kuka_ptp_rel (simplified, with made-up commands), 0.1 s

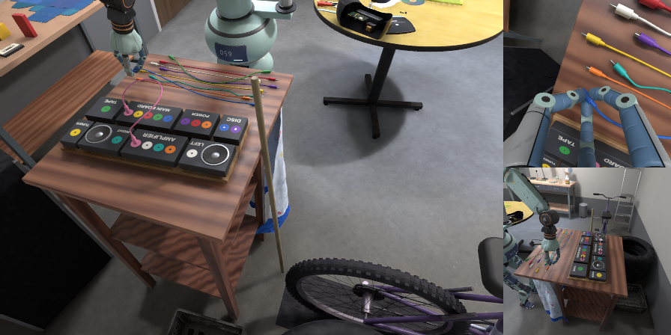R joints 16 25 98 -15 48 -86, 464 -193 935, -4 -23 -97, 16 96 -23, 7, tips 0 -11 144, 11 5 146, -11 5 146. Torso joints 245. Base. Camera 1195 456 1478, -60 -21 -77, -27 96 -5

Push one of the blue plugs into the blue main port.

PTP_REL {A1 0.49, A2 -0.82, A3 -2.34, A4 3.96, A5 3.06, A6 -2.48}
GRIP(0.0)
